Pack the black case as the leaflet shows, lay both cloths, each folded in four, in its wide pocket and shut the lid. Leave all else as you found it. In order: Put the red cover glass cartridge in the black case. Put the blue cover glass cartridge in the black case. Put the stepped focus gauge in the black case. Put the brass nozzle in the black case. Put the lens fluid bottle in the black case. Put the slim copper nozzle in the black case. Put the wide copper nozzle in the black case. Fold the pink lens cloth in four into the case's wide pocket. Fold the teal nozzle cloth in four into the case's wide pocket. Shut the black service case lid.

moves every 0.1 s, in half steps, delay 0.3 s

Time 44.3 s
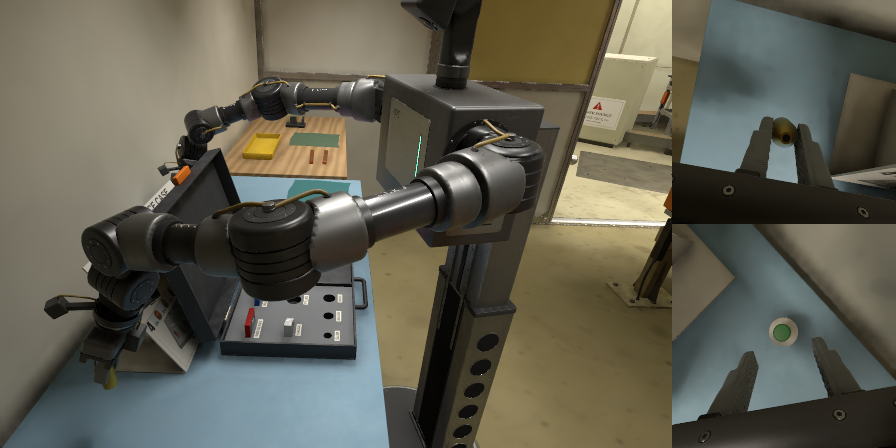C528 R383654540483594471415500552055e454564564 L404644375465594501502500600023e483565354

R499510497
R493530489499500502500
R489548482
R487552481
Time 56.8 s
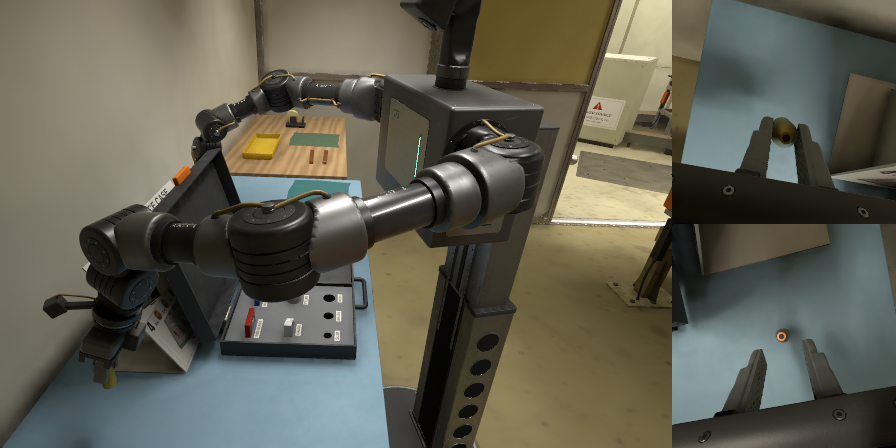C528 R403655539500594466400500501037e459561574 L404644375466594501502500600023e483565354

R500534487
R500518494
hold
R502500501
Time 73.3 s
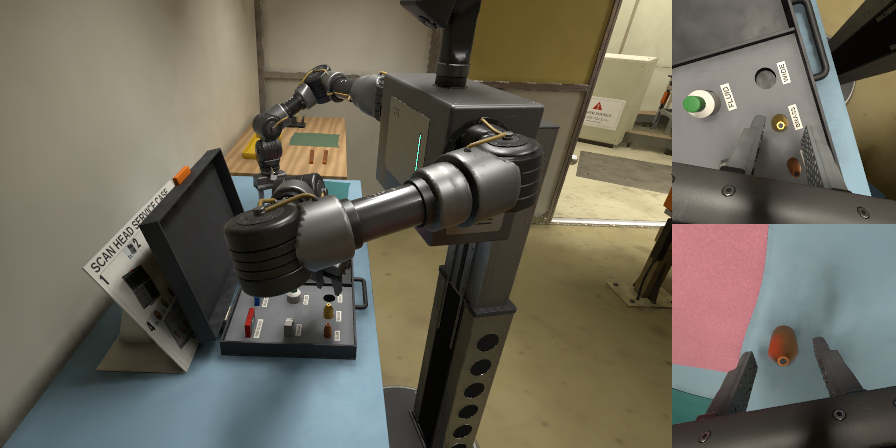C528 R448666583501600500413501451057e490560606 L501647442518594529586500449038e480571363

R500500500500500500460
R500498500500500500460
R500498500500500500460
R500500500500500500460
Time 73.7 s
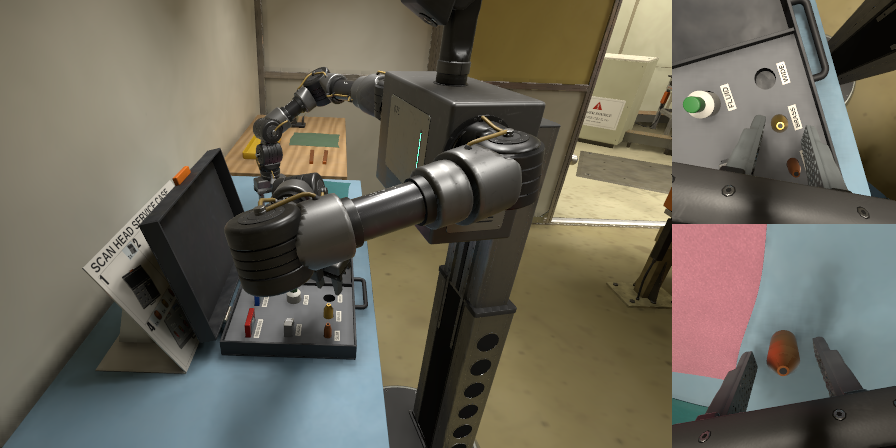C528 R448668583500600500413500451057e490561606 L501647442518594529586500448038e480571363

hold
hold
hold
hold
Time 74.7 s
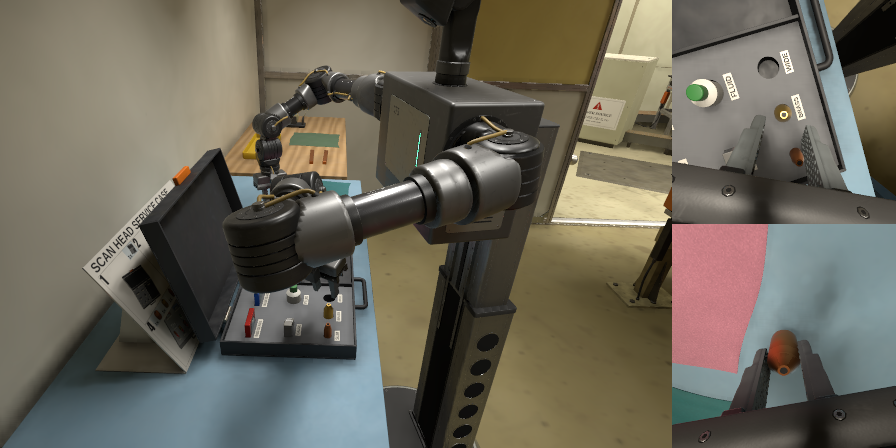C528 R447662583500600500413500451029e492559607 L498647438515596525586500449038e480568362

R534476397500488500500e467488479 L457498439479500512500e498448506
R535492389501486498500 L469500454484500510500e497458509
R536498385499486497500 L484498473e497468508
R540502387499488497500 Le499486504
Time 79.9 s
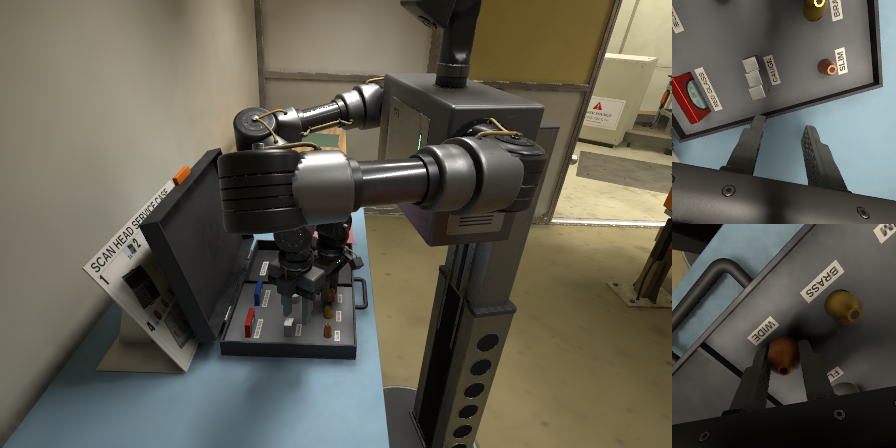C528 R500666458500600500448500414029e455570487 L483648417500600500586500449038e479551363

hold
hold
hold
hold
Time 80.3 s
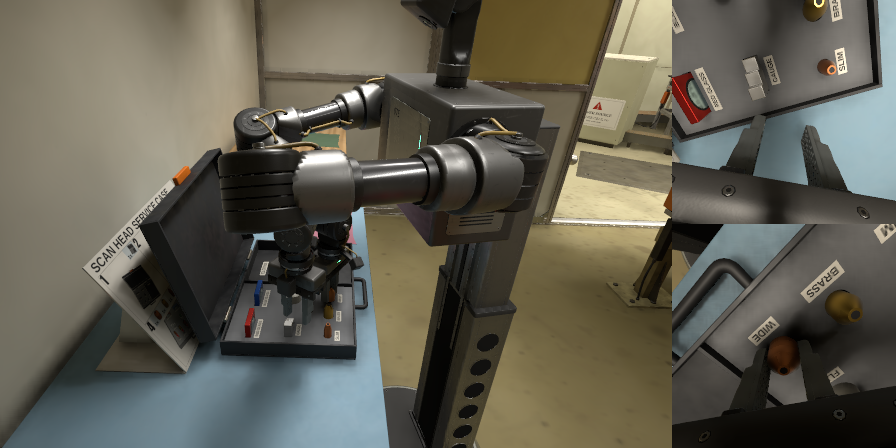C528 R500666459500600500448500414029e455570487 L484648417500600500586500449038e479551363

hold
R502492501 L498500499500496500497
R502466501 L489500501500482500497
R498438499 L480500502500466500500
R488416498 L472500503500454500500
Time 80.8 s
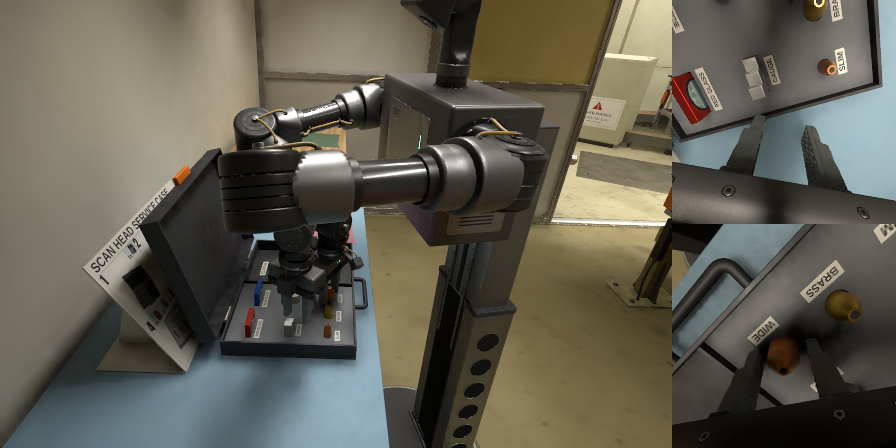C528 R500666459500600500448500414044e455570487 L484648417500600500586500449038e479551363

R472414497502500501492 L468500502500446500500
R441442495502502501500 L465500503500442500500
R410474491 L465500503500440500500
R392494489501504498500e477482568 L465500503500440500500
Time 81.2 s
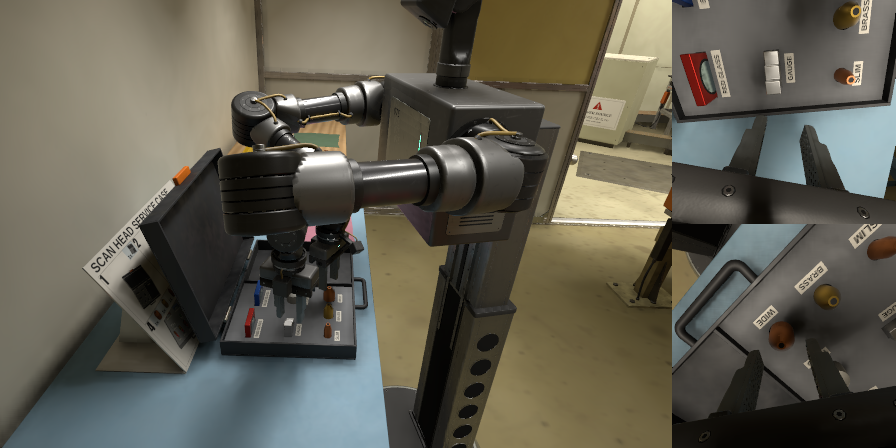C528 R499653458499600500448500414044e454560487 L479648417500600500596500471035e479551363

R388500488499504497500e482484561 L463500503500442500500e498498506
R390500489 L465500503500442500500
R394498488499502502500 L466498501499442502500
R396500489499504502500 L468500502500440500500
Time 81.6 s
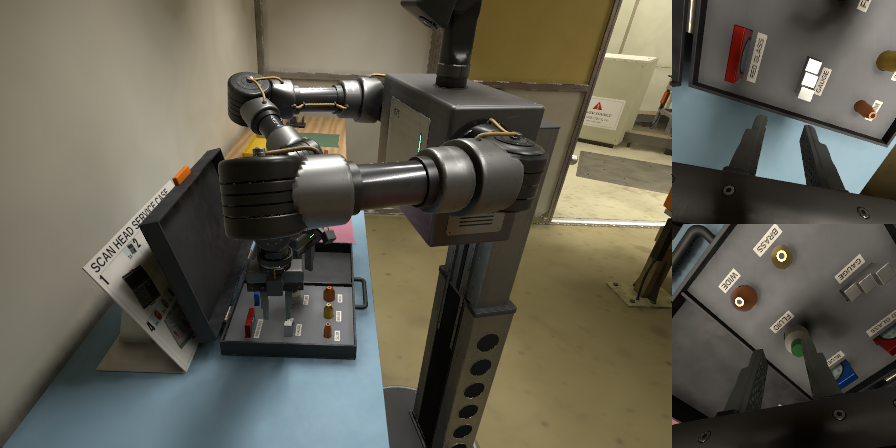C528 R481648456500600501447501415036e450551498 L472648418500600500599500513035e479552363

R400500490 L466500501500442500500
R416500491 L465500503500442500500
R439500494500502500500 L467500504500446500500
R469500498 L474500502500456500500
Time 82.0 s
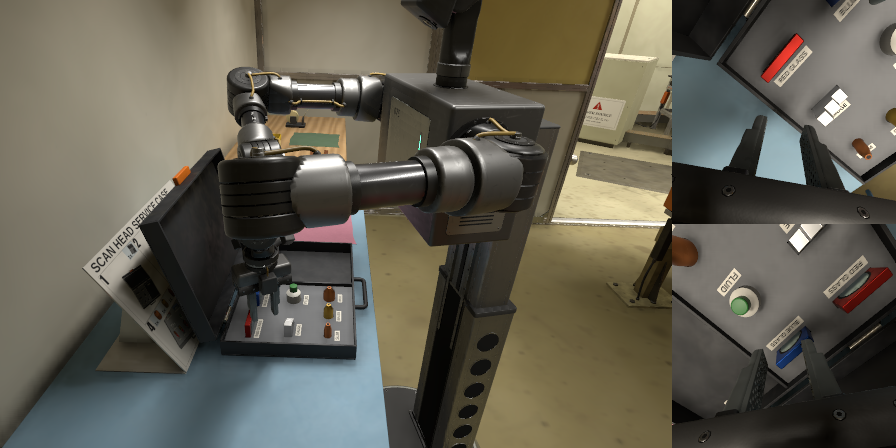C528 R460648454500600500445500417036e448550506 L465648418500600500585500552035e478553364

L483498501500468500500
R502500501499500502500 L491498501499484502500
L497500501499494502500
R500500500
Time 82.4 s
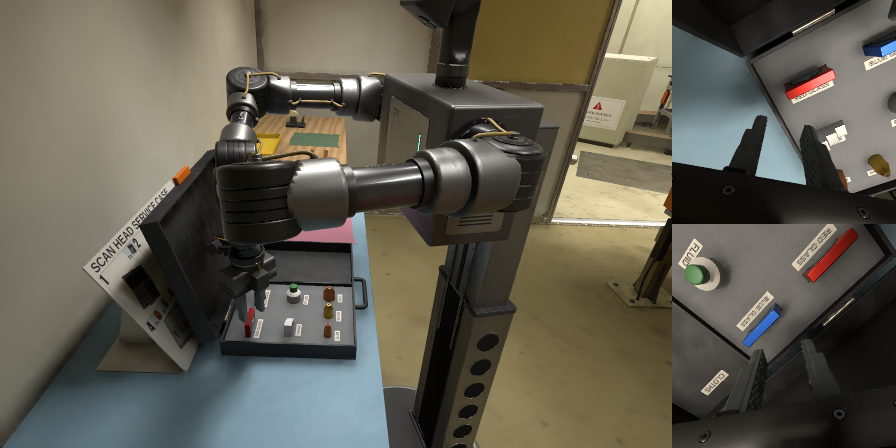C528 R449648454501600500444501417036e447550507 L459648419500600500563500578035e477555366

hold
hold
B496500496
B487500485
B473501469
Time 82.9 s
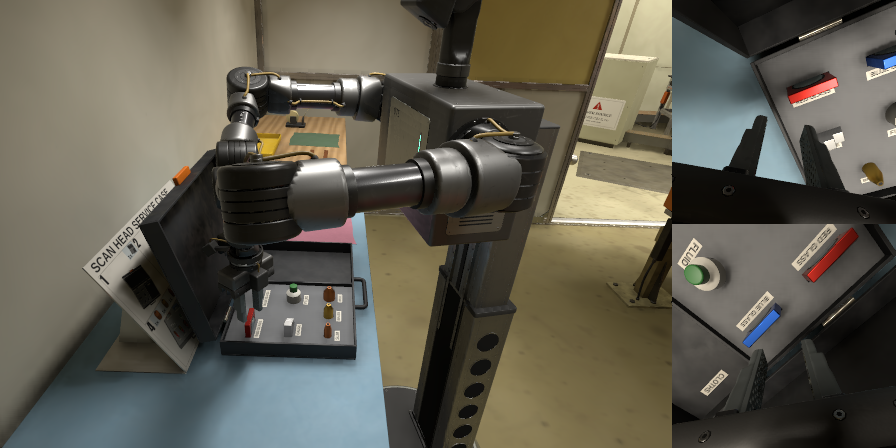C528 R449648454500600500444500417036e447550507 L458648419500600500559500581035e477555366

R506496506 B460502452
L510492509 B449503439
B441504432
R508496503 B435504426
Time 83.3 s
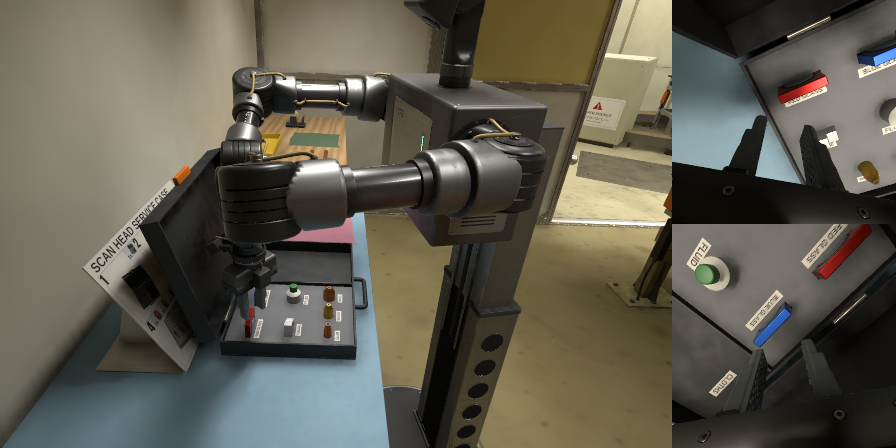C528 R453648458500600501441501419036e454550513 L460648423500600500562500579035e479555371

L501500498 B433505424
B436504427
R499500497 L499502497 B440504432
B448503441
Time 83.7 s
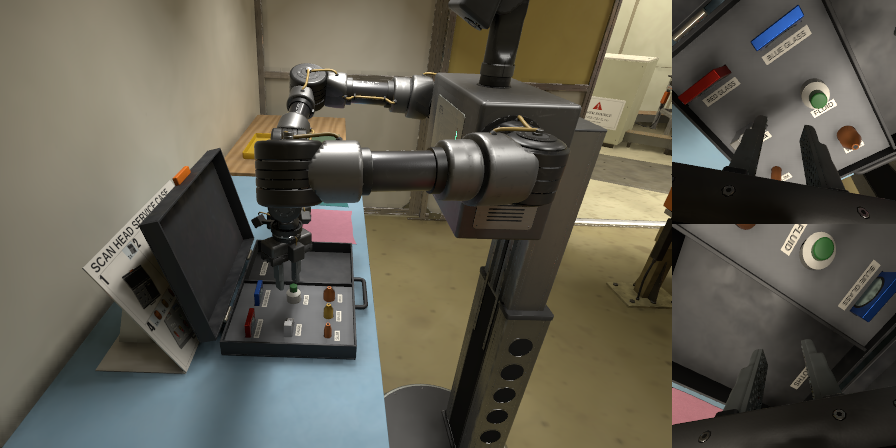C528 R478648485500600500427500432036e488550537 L479647449500600500576500565035e485555393

B458502452
B469501467
R493502496 L493502496 B483501483
B498501490
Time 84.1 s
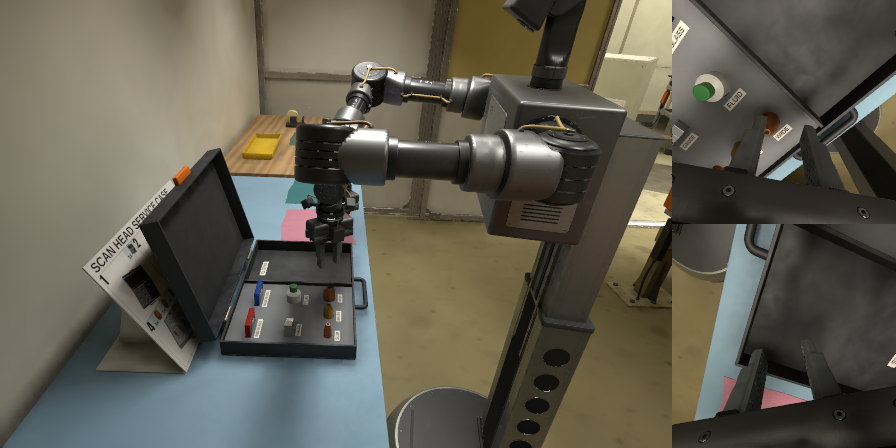C528 R508647505500600500415500448036e528550555 L502647470499600500587501549035e497555414

R491504497 L491504495 B511500484
L494504500 B523500467
R496504507 L496504507 B533499450
B541498437
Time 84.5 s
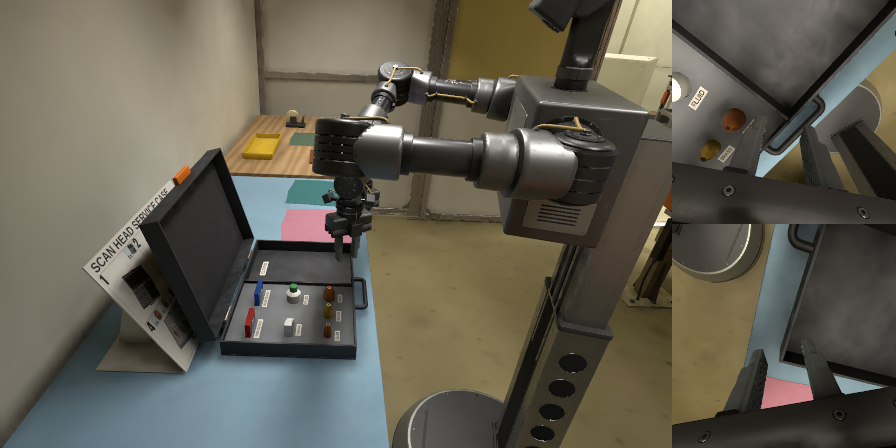C528 R520647510499600500412500453036e542550558 L511647475499600500590501543035e502555420

R501502509 B546497428
L501500504 B549497426
B549497428
B545497432
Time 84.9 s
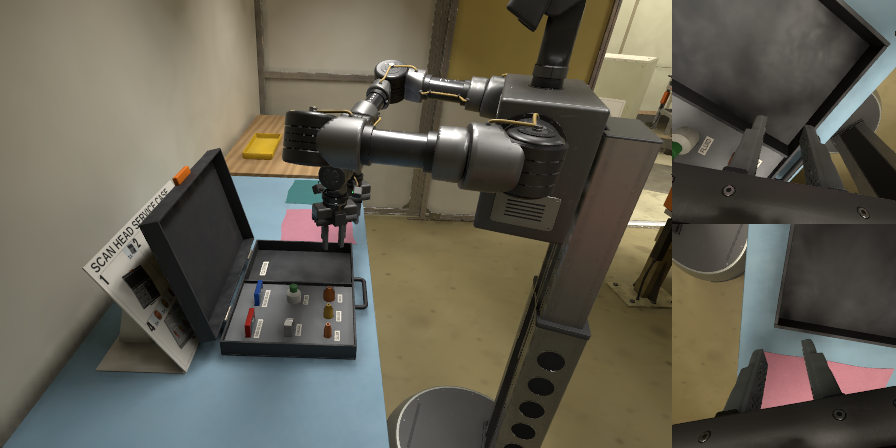C528 R514648527500600501407500464036e543550572 L501648493500600500595500532035e486555440

L503498499 B540498439
B532499452
B522499468
L502498494 B510500484
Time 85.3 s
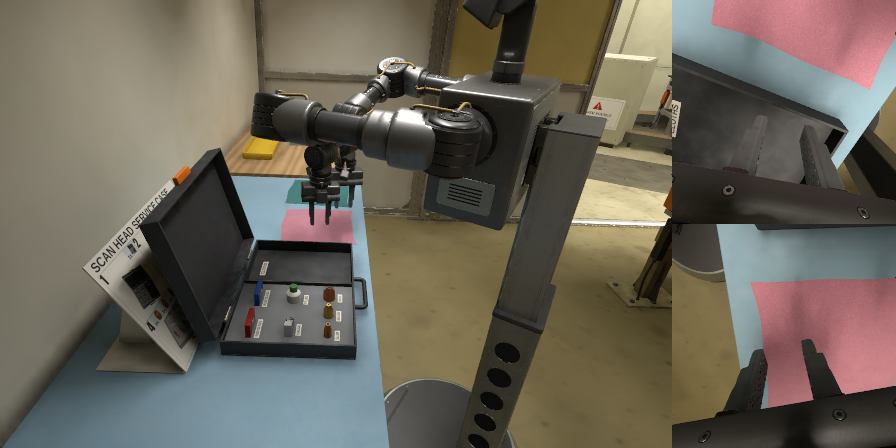C528 R511648558500600500401500484036e550550595 L492648527500600500599500512035e467555478

R501496492 L501496490
hold
hold
hold
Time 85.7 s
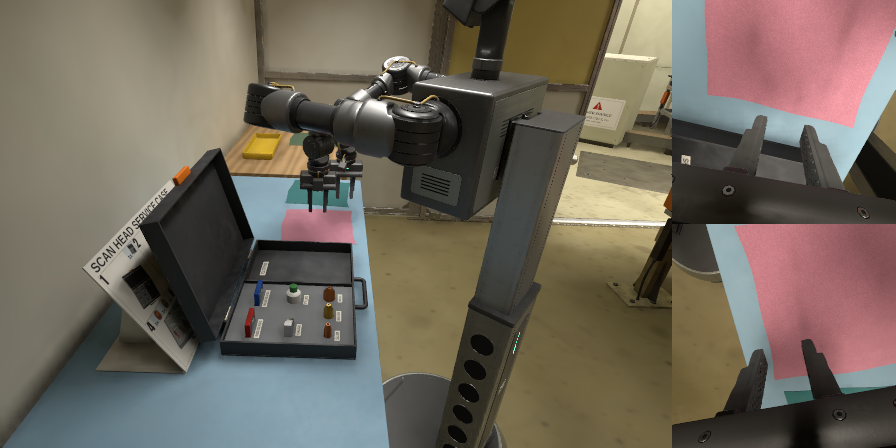C528 R513648574500600500400500495036e555550606 L490648546500600500600500502035e460555498

hold
hold
R501498498 L501500498
hold
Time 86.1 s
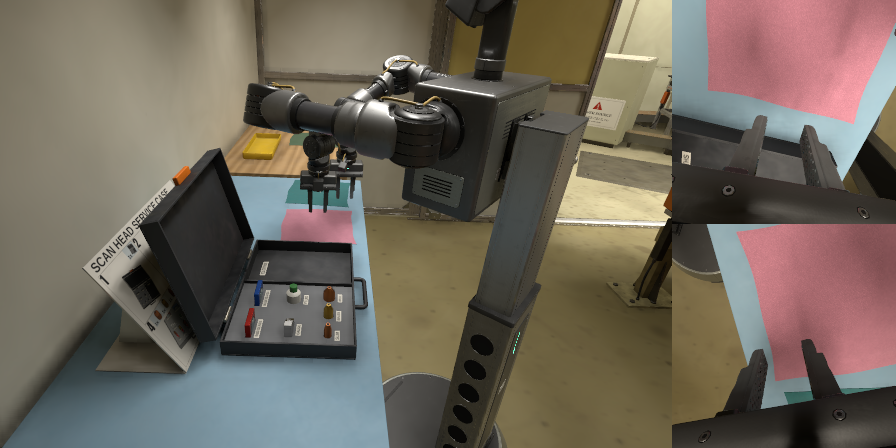C528 R512648572500600500400500494036e554550606 L490647543500600500600500502035e460555497

hold
hold
R480502523 L503506499
R458504543500502500500 L504512493500498500500e500500500
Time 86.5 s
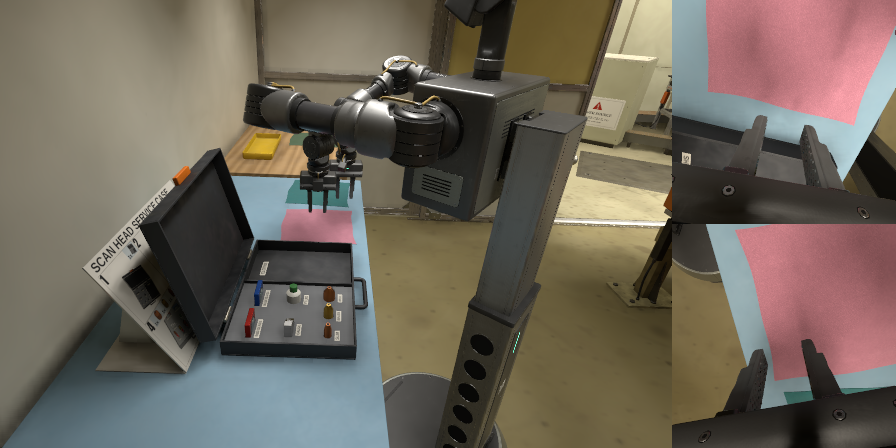C528 R512648572500600500400500494036e554550606 L490648544500600500600500502035e460555497

R439504562 Le499494502
R431504568500502500500
R427504575 L500500500
R431506570499502502500
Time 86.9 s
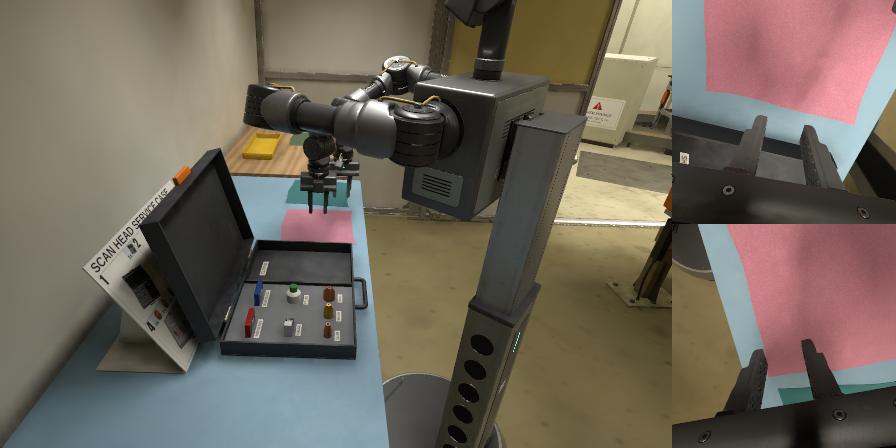C528 R508648576500600500400500495036e553550605 L491649543500600500600500503035e460556497

R443504559
R458502543
R477500524502502501500
hold
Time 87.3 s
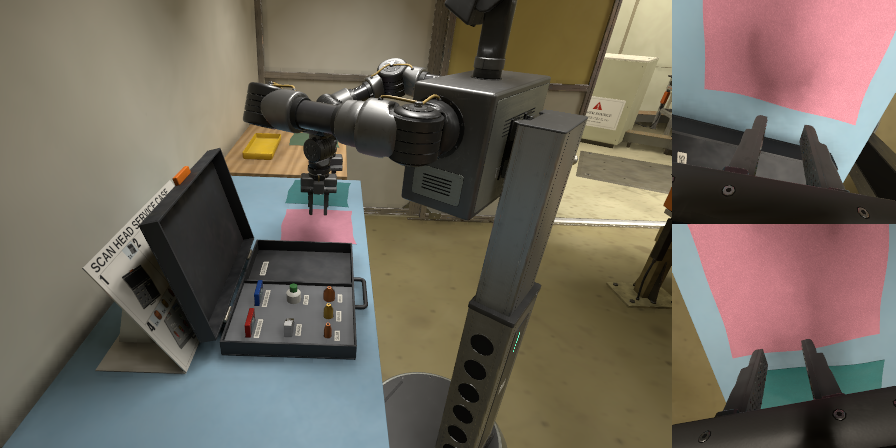C528 R495649591500600500400500496036e549552600 L491649543500600500600500503035e460555497

R498500499
hold
R500500500
R502512501 L500512500
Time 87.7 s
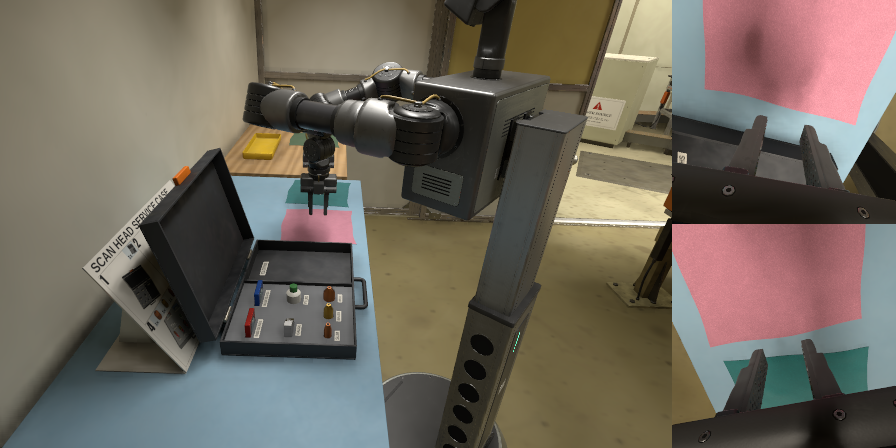C528 R489649596500600500400500497036e546555595 L491649543500600500600500503035e460555497

R504536501 L501536498
R506562502 L503562499498502499500
R506582502500502500500 L504582501
R506586502 L501584503
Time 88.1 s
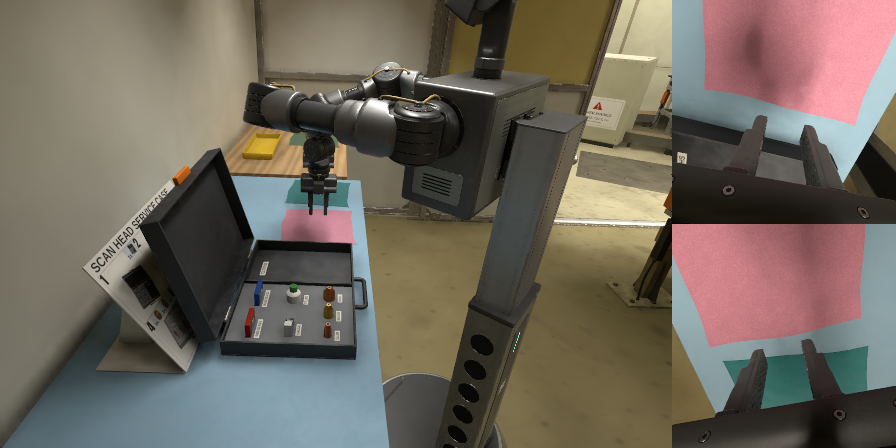C528 R489650597500600500400500497036e546555595 L491650543500600500600500503035e460556497

R504576501 L502576501
R502558501 L501558498
R501544498 L501544498
R500526500 L501526498
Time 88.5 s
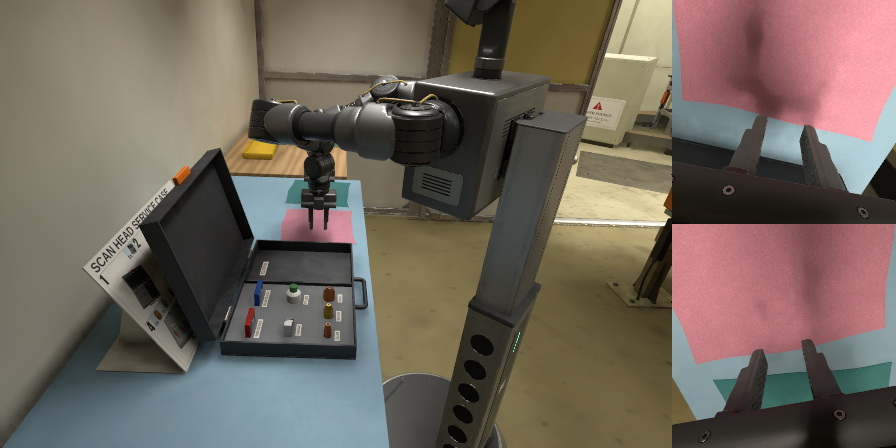C528 R490665597500600500400500498036e545566593 L491665543500600499600500502035e462567499

R500512500 L502512501
hold
hold
hold
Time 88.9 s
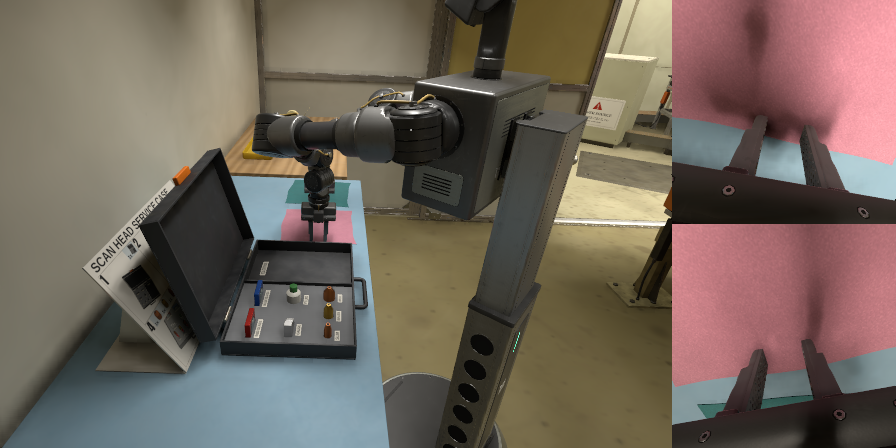C528 R490674597500600500400500498036e544574589 L491674543500600499600500502035e464574499

L500504500501502498500
R500504500
R500504500498500499490 L500504500500500500490
R500506500498500499490 L500504500500500500490
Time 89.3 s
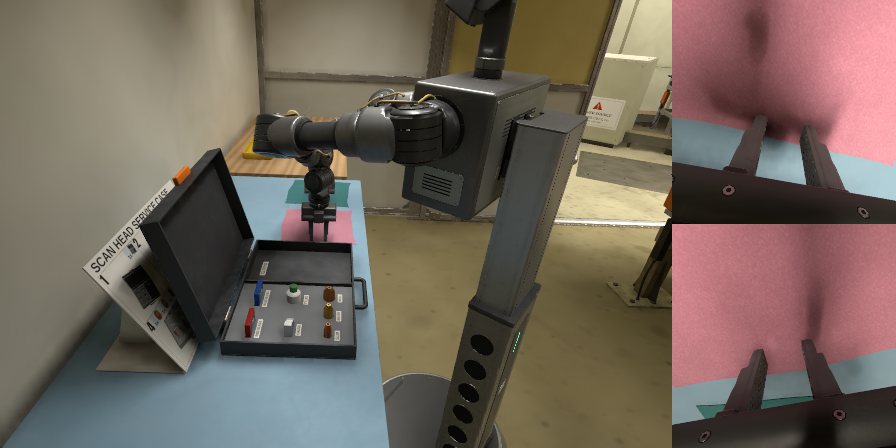C528 R490674597500600500400500498036e544574589 L491674543500600499600500502035e464574499

R500506500500500500490 L500502500500500500490
R500506500500500500490 L500504500500500500490
R500504500500500500490 L500504500500500500490
R500504500500500500490 L500504500500500500490
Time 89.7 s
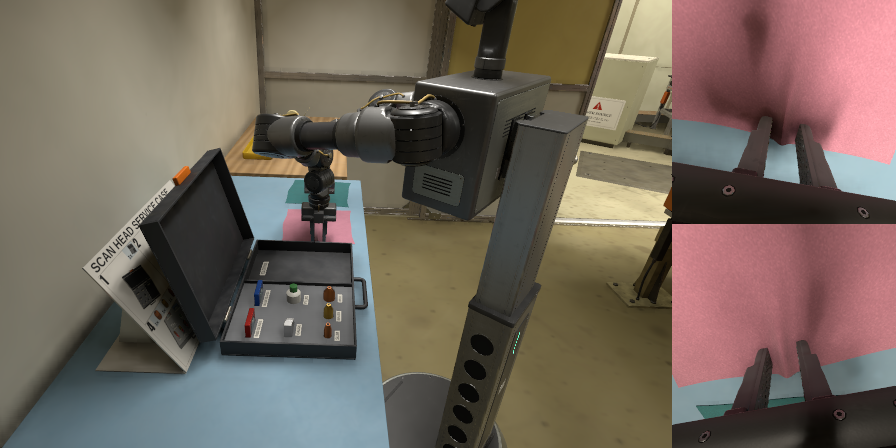C528 R490674597500600500400500498026e544574589 L491674543500600500600500501025e463574499

R500506500498500499492 L498504499500500500492
R500506500498500499492 L498504499500500500495
R500506500500500500495
hold
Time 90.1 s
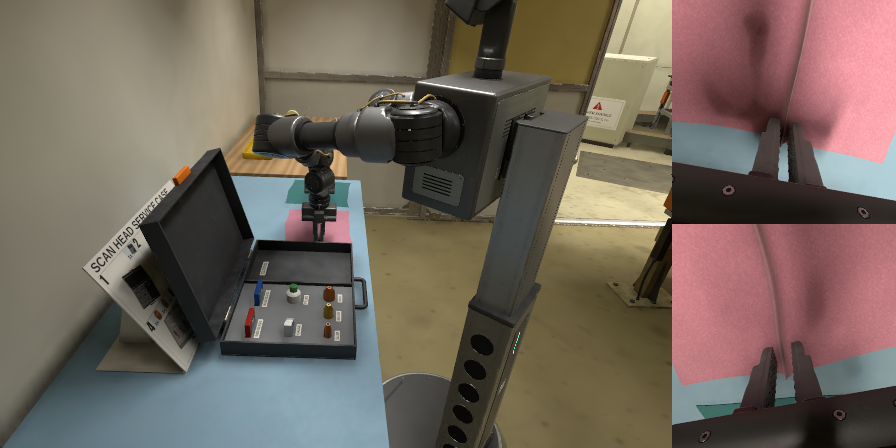C528 R490674597500600501400500498009e544574589 L491674543500600500600500502005e463574499

R500504500
hold
R500506500
hold
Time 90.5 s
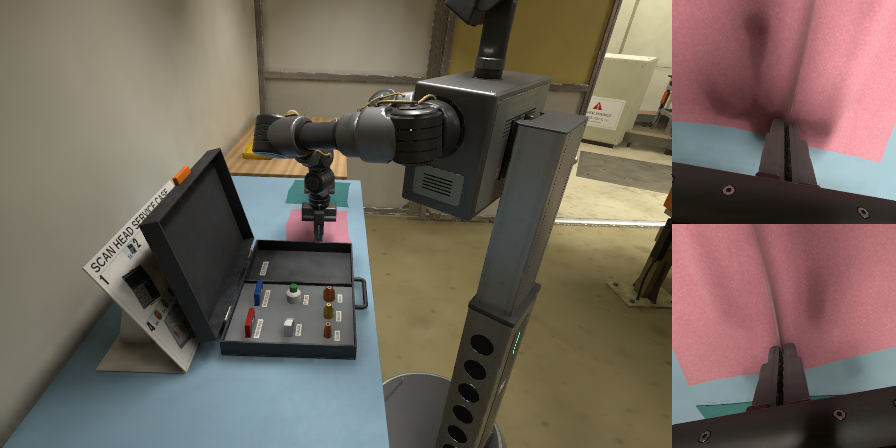C528 R490674597500600501400500498002e544574588 L491674543500600500600500502003e463574499

hold
hold
hold
hold
R500504500
hold
R500506500
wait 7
R500504500
hold
R500506500
hold
hold
hold
hold
hold
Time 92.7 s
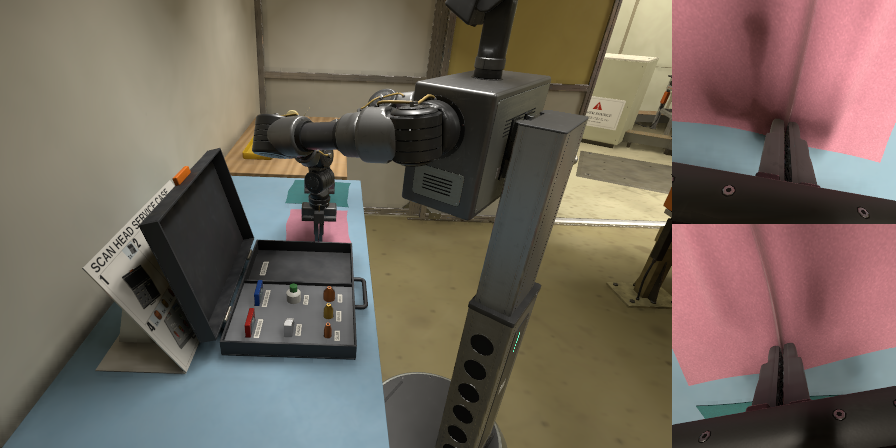C528 R490674597500600501400500498002e544574589 L491674543500600500600500501003e463574499

hold
hold
hold
L498506499
R500504500
L498504499
R500506500
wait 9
R496476501498502499500 L494474500
R492444499 L487444500
R487414502 L484416503
R488404498 L487406500498500499500
R487398500 L485400499
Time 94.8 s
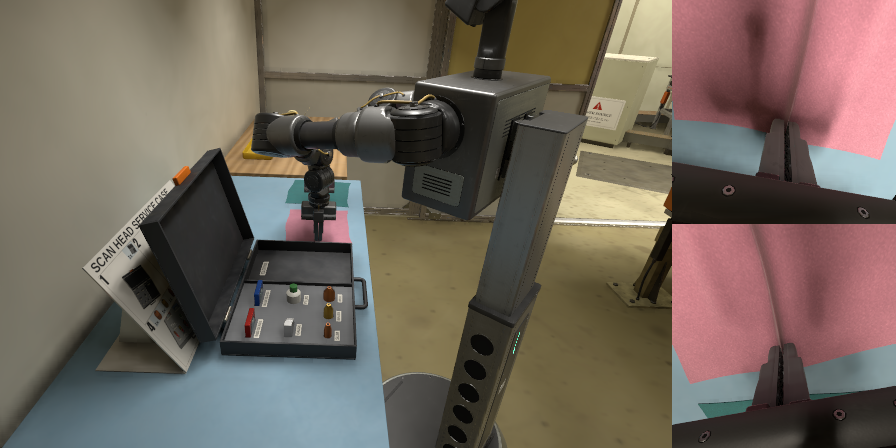C528 R490672597500600500400500499002e544573589 L491671543500600500600500502003e463573498

R494408500 L490408499e492420493
R516446501 L517444499e505434510
R546488501 L546486501e516470527
R568526504 L568526504
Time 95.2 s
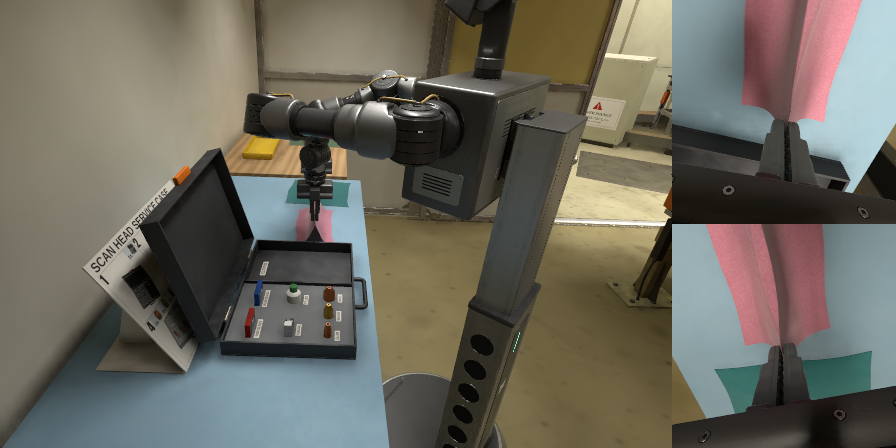C528 R487652597500600500400500499002e544560592 L488652543500600500600500502003e459561496

R572542505 L572544505
R570556500 L569556502
R561556499 L561556499
R556560497 L558560498
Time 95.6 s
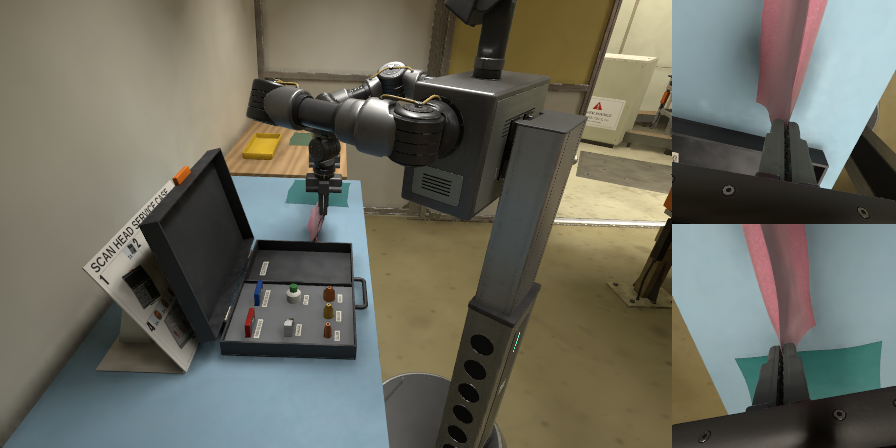C528 R496651597500600500400500499002e550554602 L497651543500600499600500501003e462554500

R553562499 L553562499
R550560502 L548560501
R544554502e523528518 L544554502e527542520
R542540501 L542538501e527528521
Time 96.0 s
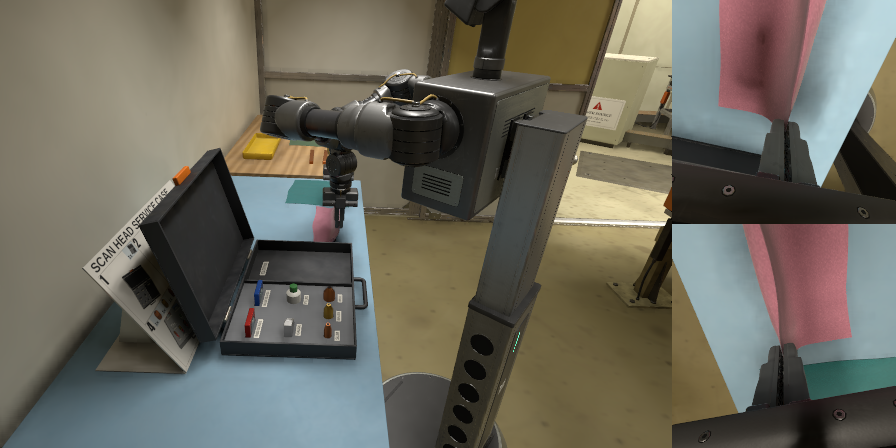C528 R509663597500600500400500499002e558561611 L509663543500600499600500502003e468564507

R538522500 L538522500
R525508500 L525510500
hold
L500500500
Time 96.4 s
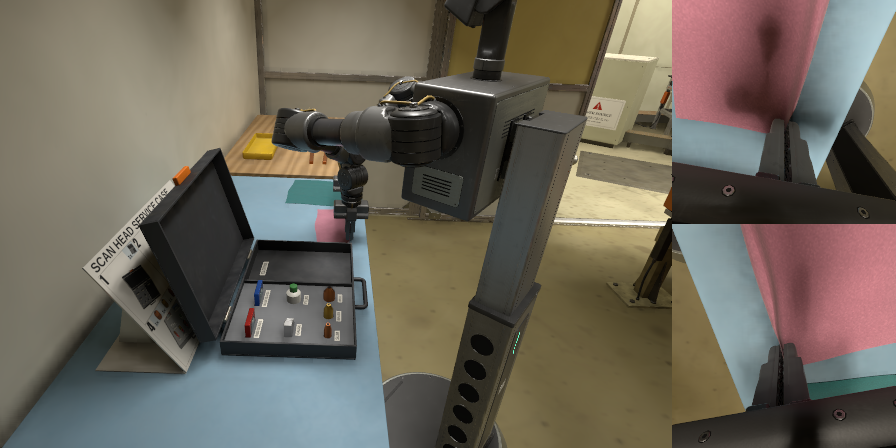C528 R518672597500600500400500499002e564567614 L518672543500600499600500502003e474573512

hold
hold
hold
R500500500500500500518 L502500501500500500517
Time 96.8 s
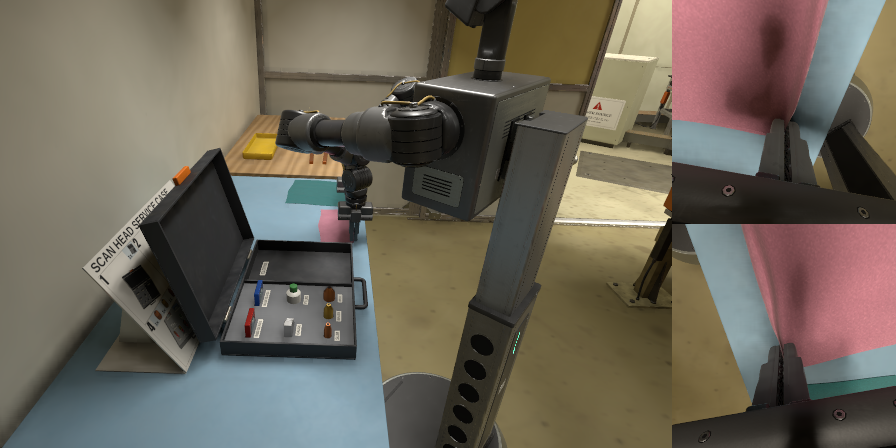C528 R520673597500600500400500499002e566568616 L520673543500600499600500501003e476575513

hold
L500500500
hold
hold
